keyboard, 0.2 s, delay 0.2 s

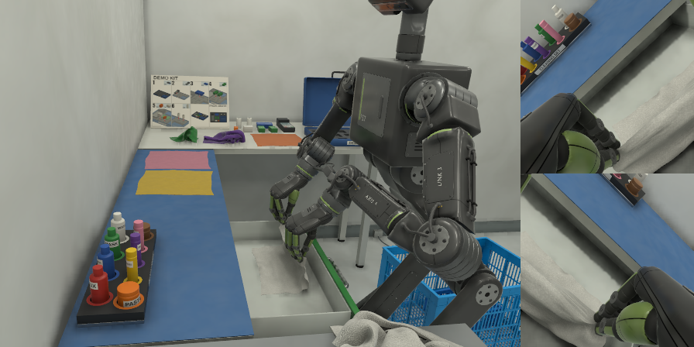R 93 512 1121, 1 100 0, -96 1 -29, 0, tips 13 40 126, 22 50 125, 4 51 127, -13 47 122, -28 48 109. L 120 516 935, -1 100 -1, 100 1 5, 0, tips 14 -39 125, 21 -48 125, 4 -48 126, -13 -47 122, -28 -49 109. Base. Camera 1321, 2 32 95, 100 -5 0

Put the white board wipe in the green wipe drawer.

R> a6 f8 L> a9 f7 s1
